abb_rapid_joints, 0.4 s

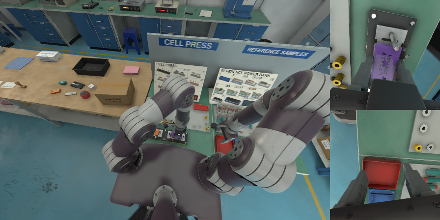R joints 24 6 30 130 -1 14 52, 280 -286 990, 0 0 -100, 97 26 0, 67. L joints -43 41 20 111 3 12 -50, 288 -29 881, -6 4 -100, -100 0 6, 45. Torso joints 780. Base. Camera 9 9 1641, 52 9 -85, 16 -99 0
T_ROB_R: MoveAbsJ [23.6,6.3,29.7,130.0,-0.5,13.6,51.9], vmax, fine, tool0;
T_ROB_R: g_MoveTo 67.3;
T_ROB_L: MoveAbsJ [-43.1,41.5,19.6,111.4,3.2,11.8,-50.4], vmax, fine, tool0;
T_ROB_L: g_MoveTo 45.3;
Set_torso [779.6];
Set_base [0.0,0.0,0.0];

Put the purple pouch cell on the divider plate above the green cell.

T_ROB_R: MoveAbsJ [23.6,6.3,29.7,130.0,-0.5,13.5,51.8], vmax, fine, tool0;
T_ROB_L: MoveAbsJ [-43.5,41.3,19.9,111.7,4.4,11.5,-51.0], vmax, fine, tool0;
T_ROB_L: g_MoveTo 41.5;
Set_base [-0.1,0.1,0.0];
